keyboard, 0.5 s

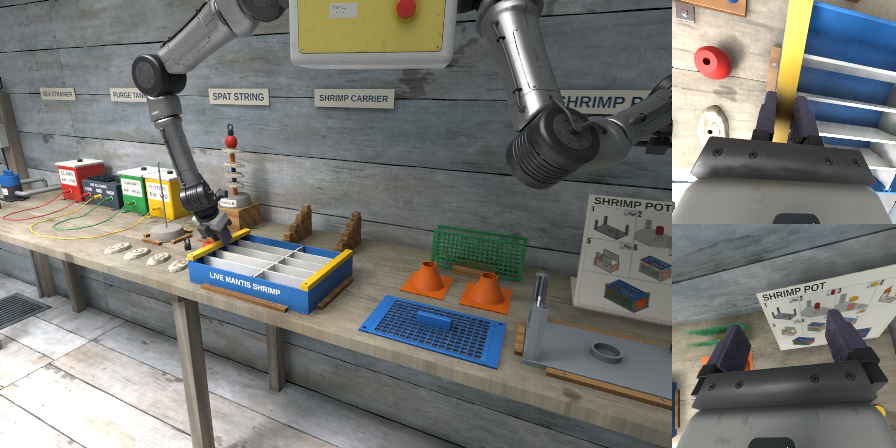R 685 124 893, 37 61 70, 88 1 -47, 94. L -349 440 1174, 22 87 44, 89 0 -46, 21. Base. Camera 532, 0 32 95, 100 0 0

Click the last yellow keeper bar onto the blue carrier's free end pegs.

L> f4 x21
